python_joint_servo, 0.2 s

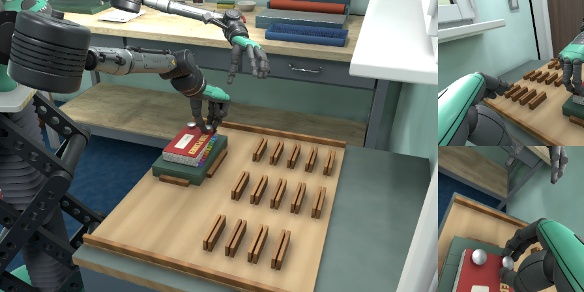R joints 87 45 -109 108 58 -34 32, 468 -52 84, 2 2 -100, 68 73 3, 15, tips 15 32 124, 23 62 125, 6 63 125, -10 43 56, -22 41 51. L joints 62 39 -67 57 141 -60 -64, 573 129 136, -14 -61 -78, -55 71 -45, 96, tips 15 12 123, 21 -106 124, 4 -106 125, -13 -107 122, -28 -104 102. Torso joints 324. Base. Camera 446 -974 580, 5 86 -52, 100 -6 0
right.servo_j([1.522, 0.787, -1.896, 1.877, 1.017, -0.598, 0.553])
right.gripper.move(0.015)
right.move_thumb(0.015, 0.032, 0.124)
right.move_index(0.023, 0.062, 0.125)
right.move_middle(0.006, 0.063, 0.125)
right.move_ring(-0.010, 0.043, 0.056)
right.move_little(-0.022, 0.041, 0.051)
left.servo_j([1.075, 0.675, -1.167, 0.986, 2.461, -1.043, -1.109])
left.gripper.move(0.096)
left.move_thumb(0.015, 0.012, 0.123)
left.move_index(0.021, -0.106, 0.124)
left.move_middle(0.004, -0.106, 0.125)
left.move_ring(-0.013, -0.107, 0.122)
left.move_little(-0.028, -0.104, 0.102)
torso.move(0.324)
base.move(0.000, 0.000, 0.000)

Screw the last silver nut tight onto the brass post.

right.servo_j([1.409, 0.762, -1.788, 1.954, 0.671, -0.884, 1.086])
right.gripper.move(0.000)
right.move_thumb(0.016, 0.038, 0.122)
right.move_index(0.023, 0.058, 0.124)
right.move_middle(0.006, 0.059, 0.124)
right.move_ring(-0.010, 0.044, 0.056)
right.move_little(-0.021, 0.041, 0.051)
left.servo_j([1.076, 0.676, -1.167, 0.988, 2.461, -1.043, -1.109])
